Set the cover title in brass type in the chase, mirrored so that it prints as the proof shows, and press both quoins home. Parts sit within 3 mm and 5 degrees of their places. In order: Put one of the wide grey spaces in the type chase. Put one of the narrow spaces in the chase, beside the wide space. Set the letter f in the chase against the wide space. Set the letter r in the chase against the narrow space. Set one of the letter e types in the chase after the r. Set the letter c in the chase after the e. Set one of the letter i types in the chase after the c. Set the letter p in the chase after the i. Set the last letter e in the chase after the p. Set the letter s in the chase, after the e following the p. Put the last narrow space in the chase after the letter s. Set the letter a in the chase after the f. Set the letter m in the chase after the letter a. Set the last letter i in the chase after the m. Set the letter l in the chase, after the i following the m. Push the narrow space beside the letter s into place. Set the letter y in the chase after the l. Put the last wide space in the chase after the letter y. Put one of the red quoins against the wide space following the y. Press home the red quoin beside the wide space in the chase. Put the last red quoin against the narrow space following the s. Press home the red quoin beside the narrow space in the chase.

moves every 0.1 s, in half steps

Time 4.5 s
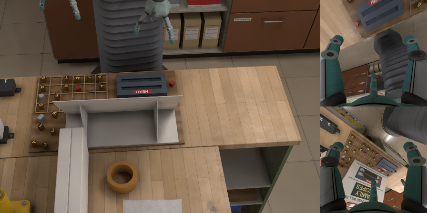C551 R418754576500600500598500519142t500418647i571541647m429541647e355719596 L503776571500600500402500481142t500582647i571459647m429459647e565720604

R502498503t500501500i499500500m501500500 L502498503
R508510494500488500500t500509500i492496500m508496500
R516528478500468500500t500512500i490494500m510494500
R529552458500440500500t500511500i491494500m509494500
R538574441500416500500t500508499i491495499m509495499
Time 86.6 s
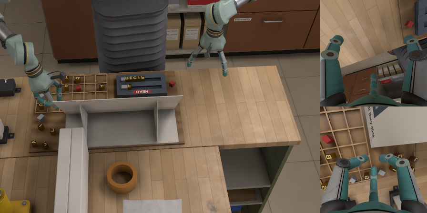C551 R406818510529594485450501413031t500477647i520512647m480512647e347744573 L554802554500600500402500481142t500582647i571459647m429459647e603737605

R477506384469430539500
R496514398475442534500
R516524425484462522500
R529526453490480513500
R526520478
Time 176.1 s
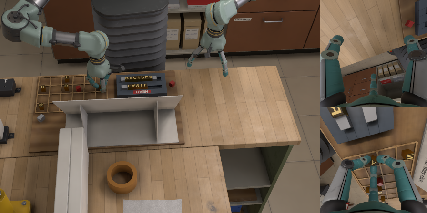C551 R447829544500600500437500423018t500483647i515509648m486508648e379753548 L555802554500600500402500481142t500582647i571459647m429459647e603736605

Rt500505497i493496496m506496496
R498486501t500505498i494497497m505498497
R498466501t500504499i496498498m504498498
R510444503498506501500
R528432504498514501500
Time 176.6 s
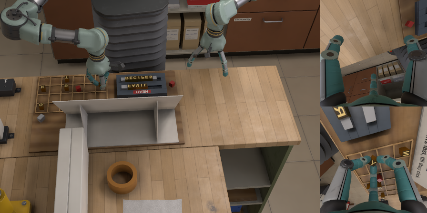C551 R447825544500600500436500423017t500484647i514508647m486508647e379751548 L555802554500600500402500481142t500582647i571459647m429459647e603736605

R558440504500526500500
R588460501500540500500e583500467
R611482501500550500500
R621494501500556500500
R624496501500558500500
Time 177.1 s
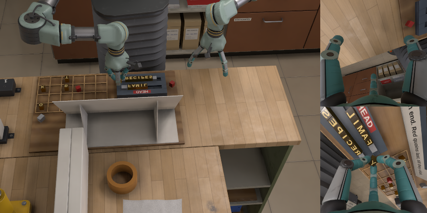C551 R468817543499600500415500447017t500484647i514509647m486508647e396750542 L555802554500600500402500481142t500582647i571459647m429459647e603736605

R625496503500558500500t500504498i495497497m505498498
R624496504499556498500i494496497m505497497
R621496504499556498500m506497497
R602500503499548498500
R577510502499538498500
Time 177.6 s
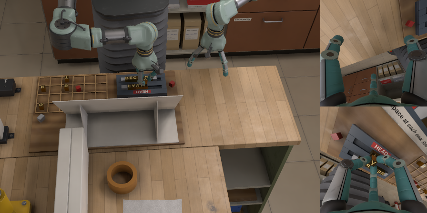C551 R491817544499600500402500481017t500484647i514508647m486508646e421753539 L555802554500600500402500481142t500582647i571459647m429459647e603736606

R547512502499524498500
R523508500
hold
hold
hold
hold
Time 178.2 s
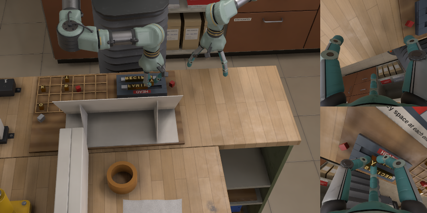C551 R498819543500600500400500492017t500484647i514508647m486508646e427755539 L555802554500600500402500481142t500582647i571459647m429459647e603736605

R496506505499498498500
R496516505498496497500
R495522504498496497500
R496520501
R496516501499498498500
